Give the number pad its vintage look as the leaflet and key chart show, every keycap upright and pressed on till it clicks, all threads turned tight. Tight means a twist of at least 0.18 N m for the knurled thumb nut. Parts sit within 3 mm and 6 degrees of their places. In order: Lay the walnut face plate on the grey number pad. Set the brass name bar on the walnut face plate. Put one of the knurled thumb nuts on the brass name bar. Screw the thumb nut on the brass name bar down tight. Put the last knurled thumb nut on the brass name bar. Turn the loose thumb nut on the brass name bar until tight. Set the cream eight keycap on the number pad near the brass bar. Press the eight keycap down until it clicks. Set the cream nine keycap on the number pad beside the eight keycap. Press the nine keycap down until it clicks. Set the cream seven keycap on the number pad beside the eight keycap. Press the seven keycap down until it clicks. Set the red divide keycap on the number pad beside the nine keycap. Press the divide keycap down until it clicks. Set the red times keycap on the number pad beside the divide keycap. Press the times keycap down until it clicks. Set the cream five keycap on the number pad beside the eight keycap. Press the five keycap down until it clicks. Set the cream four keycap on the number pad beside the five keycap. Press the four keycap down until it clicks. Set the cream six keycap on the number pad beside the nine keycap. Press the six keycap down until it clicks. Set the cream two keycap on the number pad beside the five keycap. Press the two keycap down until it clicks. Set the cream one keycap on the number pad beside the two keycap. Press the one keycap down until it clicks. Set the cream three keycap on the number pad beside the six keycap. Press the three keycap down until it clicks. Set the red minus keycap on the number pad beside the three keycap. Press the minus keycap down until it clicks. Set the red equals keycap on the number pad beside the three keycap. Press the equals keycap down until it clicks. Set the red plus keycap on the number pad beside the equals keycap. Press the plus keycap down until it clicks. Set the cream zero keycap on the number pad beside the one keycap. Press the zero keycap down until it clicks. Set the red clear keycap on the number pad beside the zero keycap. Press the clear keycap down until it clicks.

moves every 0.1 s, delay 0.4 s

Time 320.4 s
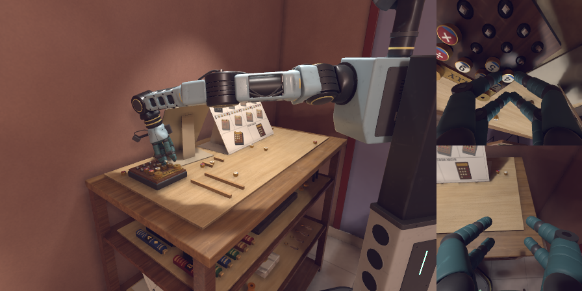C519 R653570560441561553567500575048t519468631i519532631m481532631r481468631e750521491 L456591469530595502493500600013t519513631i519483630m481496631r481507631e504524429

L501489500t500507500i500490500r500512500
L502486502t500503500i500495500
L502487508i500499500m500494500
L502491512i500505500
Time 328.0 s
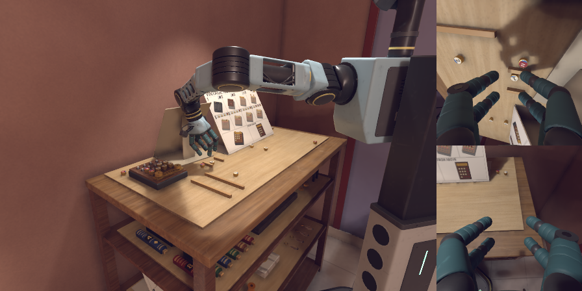C519 R653570560441561553567500575048t519468631i519532631m481532631r481468631e750521491 L490587481531595510422519559030t519523631i519477631m481477631r481523631e509510412

L562503558482451502500e493549560
L559502560483454504500
L556501561483458506500
L551502560484464507500
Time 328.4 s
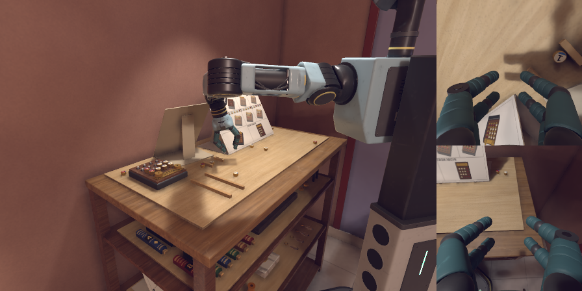C519 R653570560441561553567500575048t519468631i519532631m481532631r481468631e750521491 L515588500527596505404527491030t519523631i519477631m481477631r481523631e505516421

L545503557485471508500
L534505547488480507500
L523506534492489506500
L512505519496495504500
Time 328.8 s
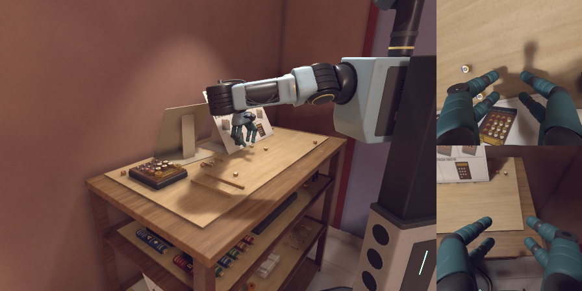C519 R653570560441561553567499575048t519468631i519532631m481532631r481468631e750521491 L533589519522598497421516441030t519523631i519477631m481477631r481523631e505532442

hold
hold
hold
L500500499
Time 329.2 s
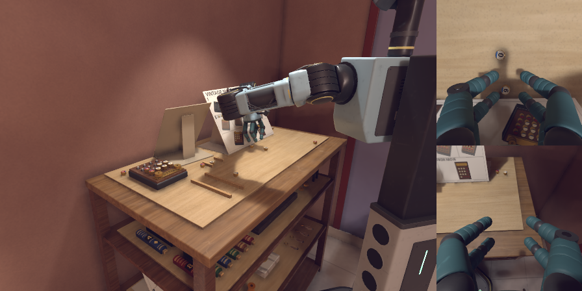C519 R654570560441561553567500575048t519468631i519532631m481532631r481468631e750521491 L543591533516598488434502425030t519523631i519477631m481477631r481523631e513540466

hold
L500505499
L499514499500499499500
L498520499
L498522499
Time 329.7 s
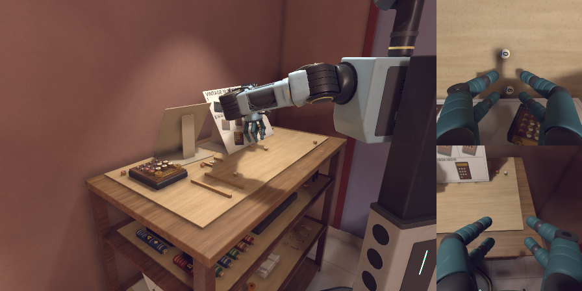C519 R654570560441561553567500575048t519468631i519532631m481532631r481468631e750521491 L545592535515598487436500424030t519523631i519477631m481477631r481523631e515541469

L499518499
L500511499
hold
hold
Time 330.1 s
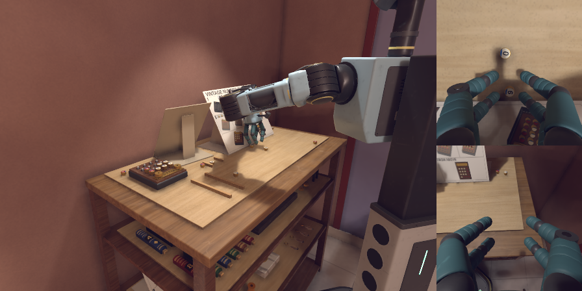C519 R654570560441561553567500575048t519468631i519532631m481532631r481468631e750521491 L545595535515598487436500423030t519523631i519477631m481477631r481523631e515542468

hold
L500499499t500495500i500505500m500505500r500495500
L500498499500501500500
Li500505500m500505500r500495500
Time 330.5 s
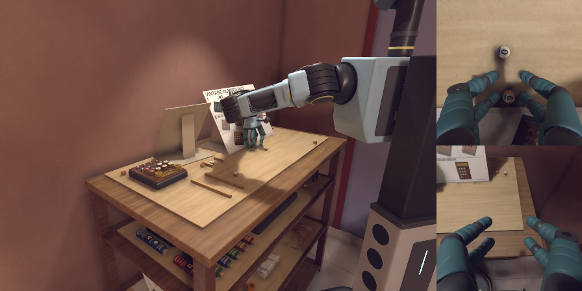C519 R654570560441561553567500575048t519468631i519532631m481532631r481468631e750521491 L544600536516598487436500423030t519523631i519477631m481477631r481523631e516544468

L500499499t500495500i500505500m500505500r500495500
Lt500495500i500505500m500505500r500495500
Li500505500m500505500r500495500
Lt500495500i500505500m500501500r500499500
Lt500495500i500505500
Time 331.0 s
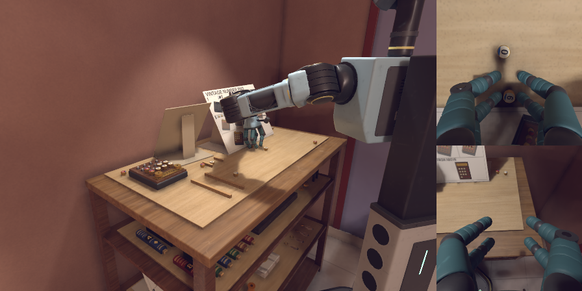C519 R654570560441561553567500575048t519468631i519532631m481532631r481468631e750521491 L544600536515598487436500423021t519519631i519481631m481481631r481519631e516544468

Li500505500
Lt500495500i500505500
Lt500495500i500505500
Lt500495500i500505500
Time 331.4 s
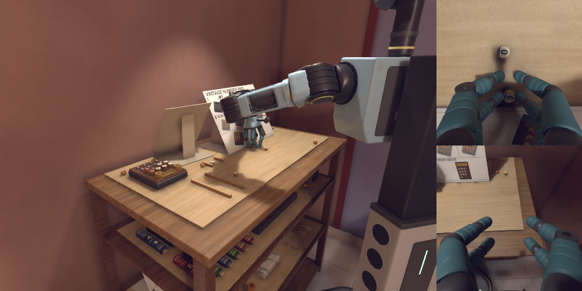C519 R654570560441561553567500575048t519468631i519532631m481532631r481468631e750521491 L544600536515598487436500423012t519514631i519486631m481484632r481516632e516544468

Lt500499500i500503499m500505499r500496499
Lt500496497i500508495m500511496r500489496
Lt500499498i500504497m500507498r500493498
Lr500494498
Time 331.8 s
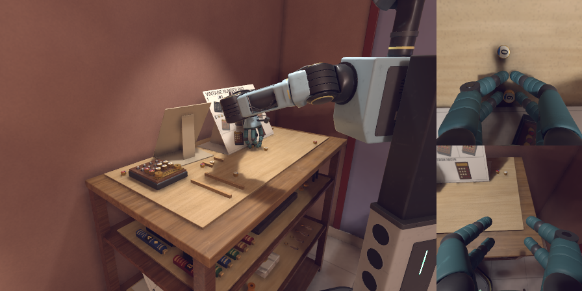C519 R654570560441561553567500575048t519468631i519532631m481532631r481468631e750521491 L544600536515598487436500423000t519508631i519492631m481484632r481517632e516544468

L500500498
hold
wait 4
L500490499
L500481498
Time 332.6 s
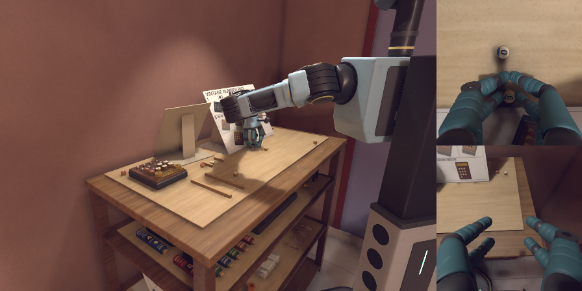C519 R654570560441561553567500575048t519468631i519532631m481532631r481468631e750521491 L544600535515598487436500424000t519507630i519494630m481485631r481516631e516544468

L501476499500500501500
L501478498
L501485499
hold
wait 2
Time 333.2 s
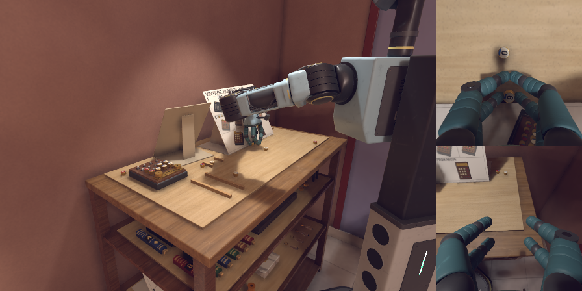C519 R654570560441561553567500575048t519468631i519532631m481532631r481468631e750521491 L544595535515598487436500424000t519507630i519494630m481485631r481516631e515542468

L500499499
hold
hold
hold
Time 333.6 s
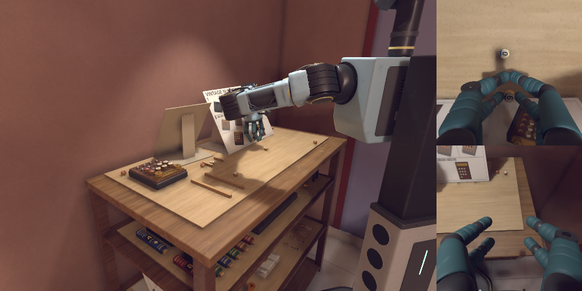C519 R654570560441561553567500575048t519468631i519532631m481532631r481468631e750521491 L545592535514598487436500423000t519507630i519494630m481485631r481516631e515541469

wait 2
L500498499
L500496499
L500489497
L498479494500501500500
L493474480501505500500
L485475459501512500500
L476484439500517500500
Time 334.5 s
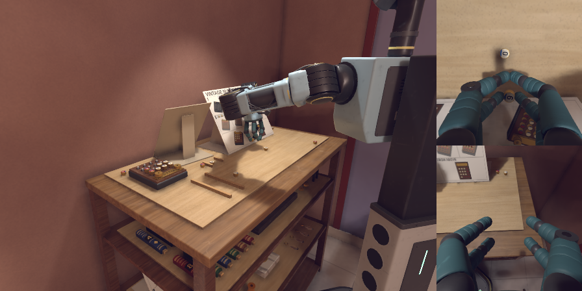C519 R654570560441561553567500575048t519468631i519532631m481532631r481468631e750521491 L544591535515598487436499424000t519507630i519494630m481485631r481516631e515541469

L471494425500521500500
L468503418499522500500
L468510416499523500500
L469516419498522500500
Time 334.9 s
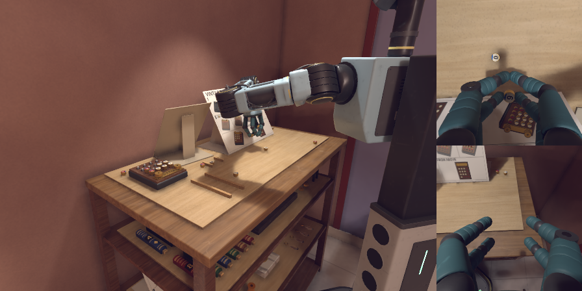C519 R654570560441561553567500575048t519468631i519532631m481532631r481468631e750521491 L542584528513598487430500428000t519507630i519494630m481485631r481516631e512538464

L472522424498520499500
L477526437498517499500
L484527454498512499500
L490522472499507500500
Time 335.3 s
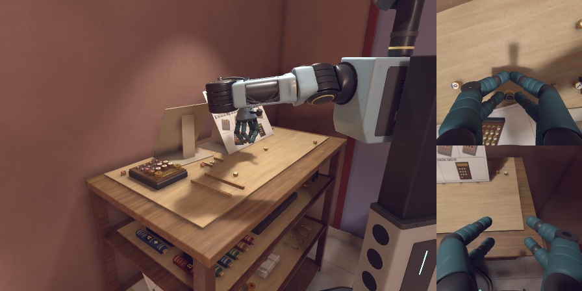C519 R653570560441561553567500575048t519468631i519532631m481532631r481468631e750521491 L531585502510598485415500447000t519507630i519494630m481485631r481516631e504530440

hold
hold
hold
hold
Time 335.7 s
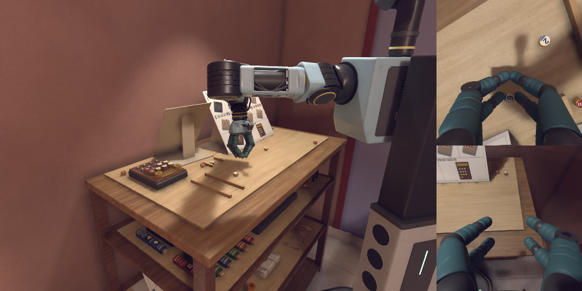C519 R654570560441561553567500575048t519468631i519532631m481532631r481468631e750521491 L524593483508598482407501464000t519507630i519494630m481485631r481516631e505517422

L500505499
L500510499499501500500
L500513499
L500511500
L500507500
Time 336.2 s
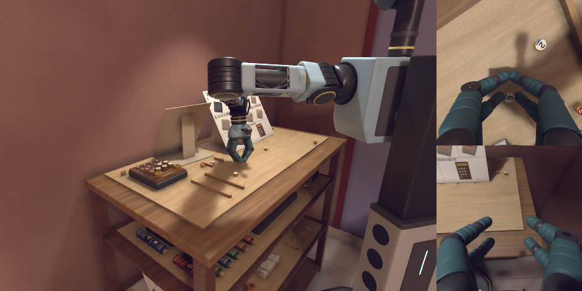C519 R654570560441561553567500575048t519468631i519532631m481532631r481468631e750521491 L523595481507598482406500465000t519507630i519494630m481485631r481516631e505516420

L500503499
hold
hold
hold
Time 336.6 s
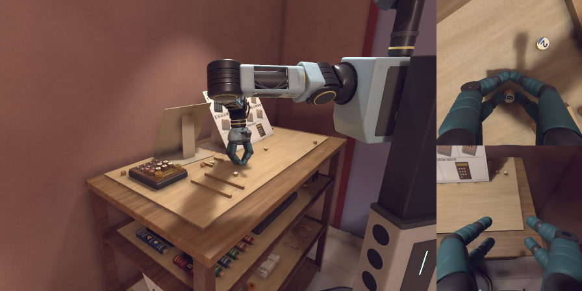C519 R653570560441561553567500575048t519468631i519532631m481532631r481468631e750521491 L523599481507598481406500466000t519507630i519494630m481485631r481516631e505517421

hold
Lm500505498
L501499500501499500500t500504501i500497500m500501499r500499499
Lt500514501i500486501m500493499r500507499
L501498500t500517501i500479501m500488500r500512500
Lt500517500i500480501m500487500r500513500
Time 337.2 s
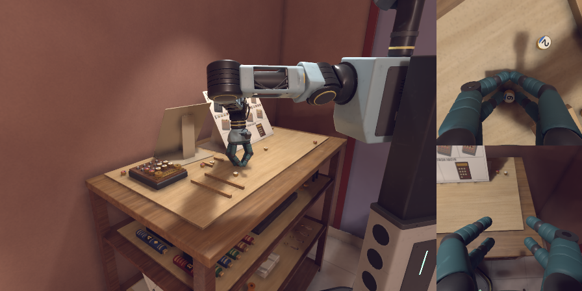C519 R654570560441561553567500575048t519468631i519532631m481532631r481468631e750521491 L523600481507598481406500466000t519507630i519494630m481485631r481516631e505518422

L500496499i500487500m500491500r500508500
L500489499m500496500r500504500
L500481499
L501474499
L501471499e502497493
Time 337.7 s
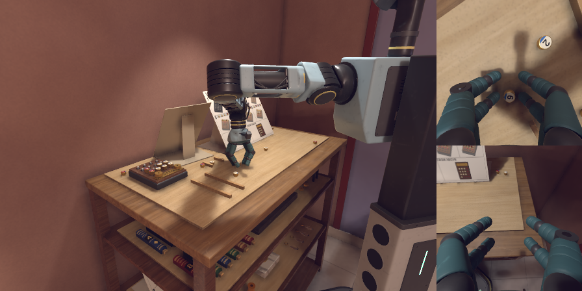C519 R654570560441561553567500575048t519468631i519532631m481532631r481468631e750521491 L523599481507598482406500465029t519523631i519477631m481476631r481525631e505517421

L501478499
hold
hold
hold
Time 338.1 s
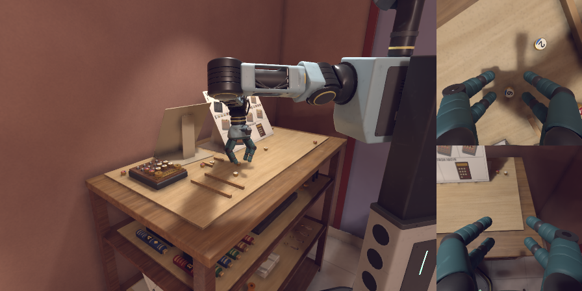C519 R653570560441561553567500575048t519468631i519532631m481532631r481468631e750521491 L523594481507598482406500465040t519528631i519471631m481472631r481528631e506516420

hold
L501499499500501500500
L502499501500503500500
L505499504501506500500
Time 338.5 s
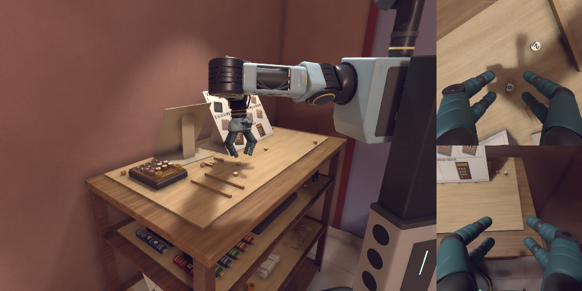C519 R654570560441561553567500575048t519468631i519532631m481532631r481468631e750521491 L523589481507598482406500465041t519528631i519471631m481472631r481528631e506515418

L508498509502511499500
L513498514503516498500e497505513
Re499498501 L518498518505520497500e496507517
L524498521506524496500
L528498523507527494500
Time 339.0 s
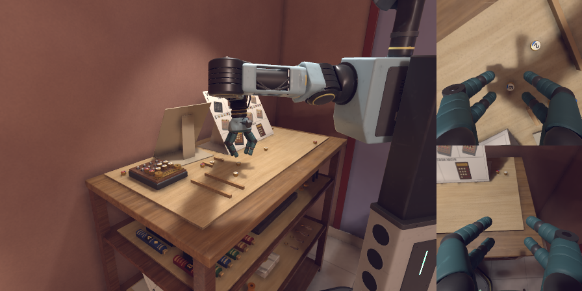C519 R654570560441561553567500575048t519468631i519532631m481532631r481468631e750521491 L523589482507598482405500468041t519528631i519471631m481472631r481528631e506516419

L532498523509529493500e497520518
L533497523511529491500e499518515
L533496521512529490500e500514511
L529495518514527489500
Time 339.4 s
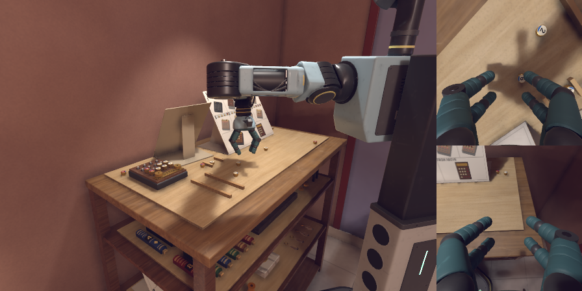C519 R653570560441561553567500575048t519468631i519532631m481532631r481468631e750520491 L528588487506599485401504488041t519528631i519471631m481472631r481528631e505518424

L523494514514524489500e501498499
L514494510515520490500e501488490
L503494505515516492500e511552476
Re500498501 L492494499515512495500e506517469
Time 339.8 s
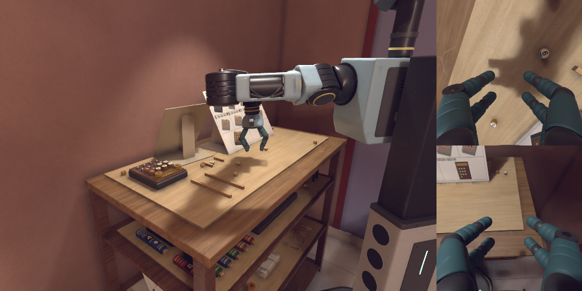C519 R654570560441561553567500575048t519468631i519532631m481532631r481468631e750522491 L537588494510599491402511517041t519528631i519471631m481472631r481528631e504524429

L483492495514509496500e508518462
L479490491515509496500e532597455
Re499498501 L475495486515509497500e531590452
L476496483514508499500e532584456
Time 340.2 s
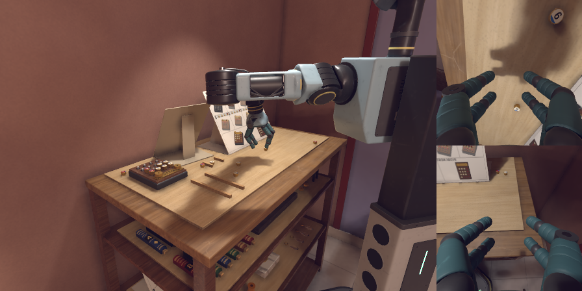C519 R654570560441561553567500575048t519468631i519532631m481532631r481468631e750521491 L544586499521598503413517546041t519528631i519471631m481472631r481528631e504522427

L483496485512510500500e530568467
L485499486508508502500e523540477
L480498485503503505500e513509482
L482497486501500505500e508498485
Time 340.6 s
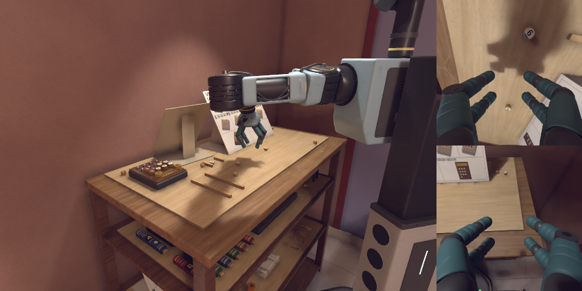C519 R654570560441561553567500575048t519468631i519532631m481532631r481468631e750522491 L533584495517598511413510549041t519528631i519471631m481472631r481528631e507527415

L487497490e504496490
hold
hold
hold
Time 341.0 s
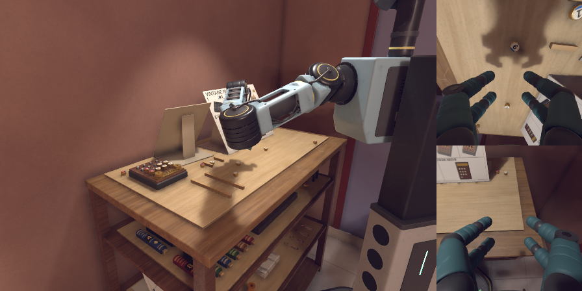C519 R653570560441561553567500575048t519468631i519532631m481532631r481468631e750521491 L527583491518596520418503557041t519528631i519471631m481472631r481528631e515543405

hold
L501500499500500501500
hold
L501507498
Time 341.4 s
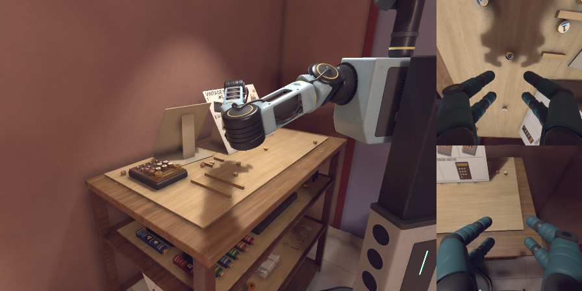C519 R654570560441561553567500575048t519468631i519532631m481532631r481468631e750521491 L523583489515597521418500557041t519528631i519471631m481472631r481528631e516543402

L501516498e499491497
L501522498e498486496
L500524499499500501500e495482497
L500517499e496487499
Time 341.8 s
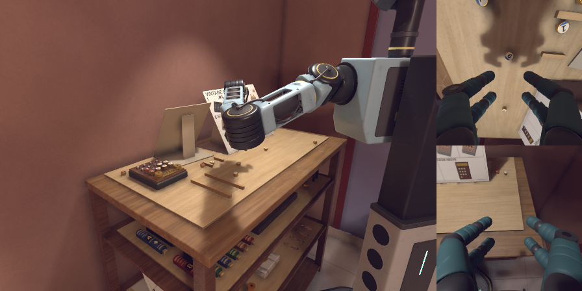C519 R654570560441561553567500575048t519468631i519532631m481532631r481468631e750521491 L523583489514597521418500557041t519528631i519471631m481472631r481528631e516542402

L500510499e497492501
hold
hold
hold
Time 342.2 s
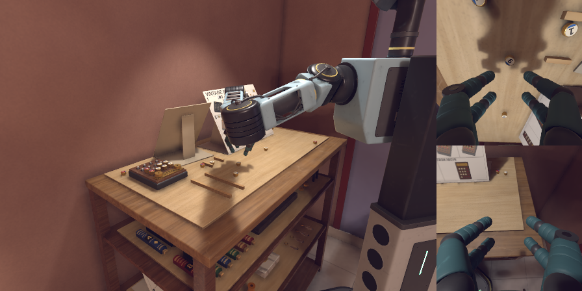C519 R654570560441561553567500575048t519468631i519532631m481532631r481468631e750521491 L524589489514597520418500557041t519528631i519471631m481472631r481528631e516539401

L501508499501500500500t500498500i500502500m500502500r500498500e499494499
L501517500t500495500i500505500m500505500r500495500e497490500
L501522500501500499500e495486502
L500520500t500495500i500505500m500505500r500495500e495487503
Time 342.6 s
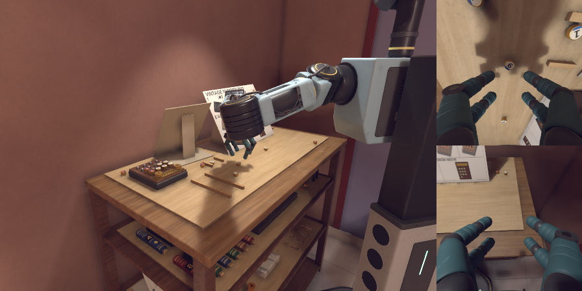C519 R654570560441561553567500575048t519468631i519532631m481532631r481468631e750521491 L523591488513597520418500557041t519528631i519471631m481472631r481528631e515537401

L500514499t500495500i500505500m500505500r500495500e496490503
L500507499501500500500t500495500i500505500m500505500r500495500
Lt500495500i500505500m500505500r500495500
Lt500495500i500505500m500505500r500495500
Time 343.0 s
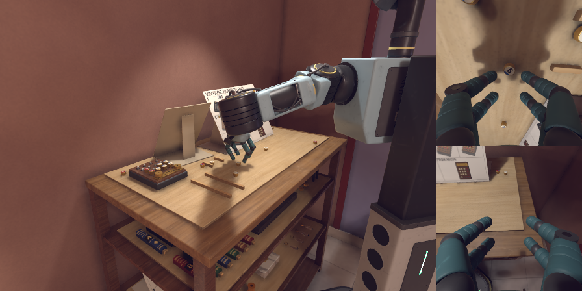C519 R654570560441561553567500575048t519468631i519532631m481532631r481468631e750521491 L524597489514597520418500557033t519524631i519475631m481476631r481524631e514534401

L501500499t500495500i500505500m500505500r500495500
Lt500495500i500505500m500505500r500495500
Lt500500501i500501500m500505500r500495500
Lt500501500m500505500r500495500
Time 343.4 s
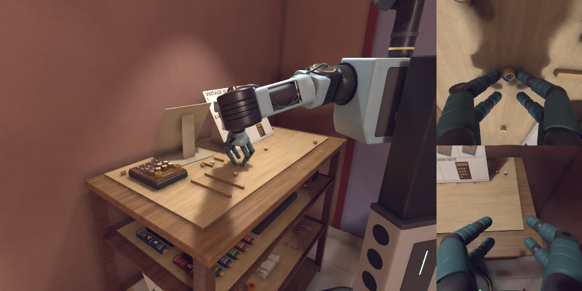C519 R654570560441561553567500575048t519468631i519532631m481532631r481468631e750521491 L523599489514597521418500557021t519518631i519481631m481481631r481519631e513532402

Lm500505500r500495500
Lm500505500r500495500
Lm500505500r500495500
Lm500505500r500495500
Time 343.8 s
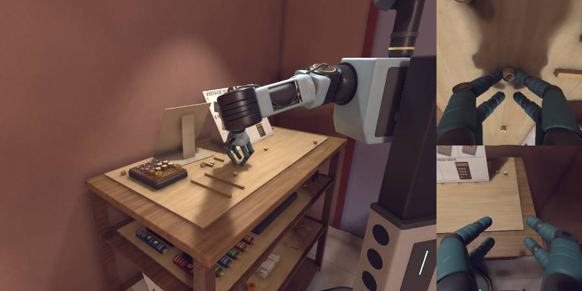C519 R654570560441561553567500575048t519468631i519532631m481532631r481468631e750521491 L524599489514597521418500557016t519515632i519483632m481486631r481514631e513532402

Lm500505500r500495500
Lt500495498i500508497m500506497r500494497
Lt500490496i500515494m500513493r500488493
Lt500486494i500520491m500518489r500483489
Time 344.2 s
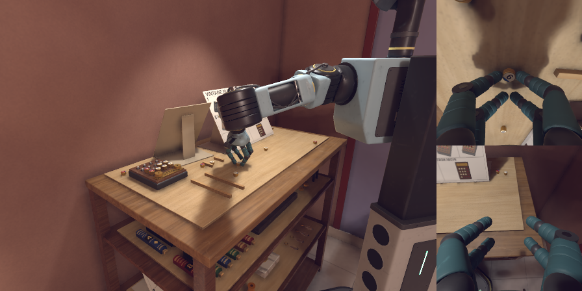C519 R654570560441561553567500575048t519468631i519532631m481532631r481468631e750521491 L524599489514597521418500557018t519517631i519483631m481492631r481508631e513532402

Li500519492m500517490
Lr500484491
Lt500489496
hold
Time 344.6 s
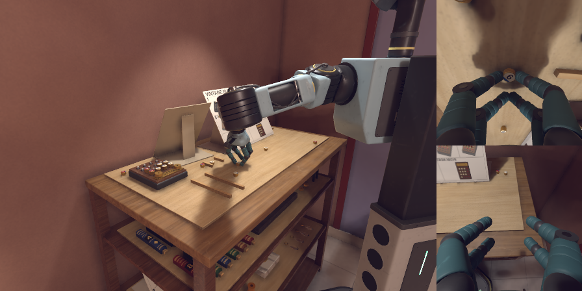C519 R654570560441561553567500575048t519468631i519532631m481532631r481468631e750521491 L524599489514597521418500557014t519515630i519485630m481494630r481506630e513532402

L501498499
L501496499
L499489499500499500500
L496481498499497500500
L487469495497489500500
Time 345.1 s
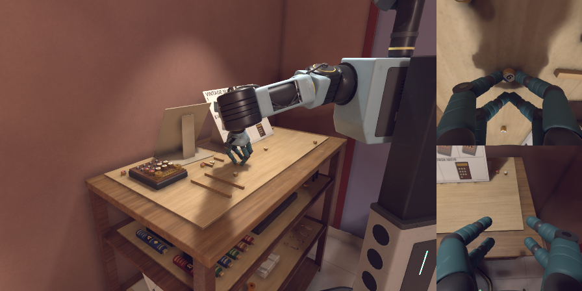C519 R654570560441561553567500575048t519468631i519532631m481532631r481468631e750521491 L524599489514597521418500557013t519514630i519485630m481495630r481506630e513532402

L474457489495478500500
L459451483493465499500e506503493
L446453478491454500500e505505493
L436460475491446500500e502503498
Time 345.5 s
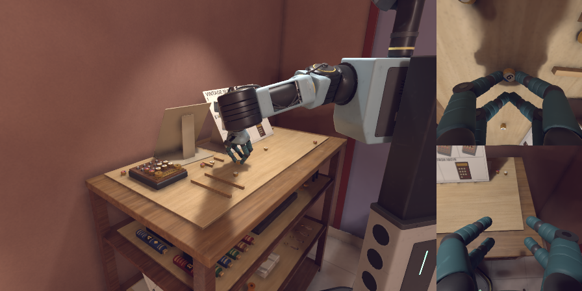C519 R654570560441561553567500575048t519468631i519532631m481532631r481468631e750521491 L523597489514597521417500556013t519514630i519485630m481495630r481506630e514532401

L430468473491441501500e499500501
L426476472493439502500e497497504
L424484471494438504500e496497505
L423493470496438505500
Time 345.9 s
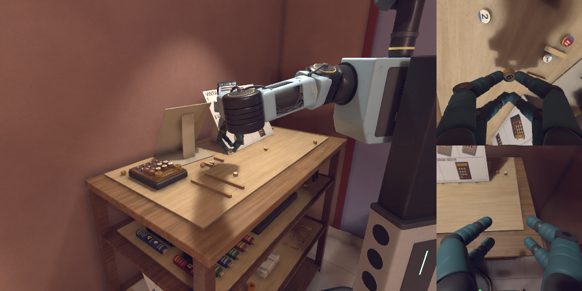C519 R654570560441561553567500575048t519468631i519532631m481532631r481468631e750521491 L512582484508598518404503526013t519514630i519485630m481495630r481506630e516533399

L423501469498439506500
L423508469500440508500
L423514469501441509500e493496511
L426520471503444510500e492499514
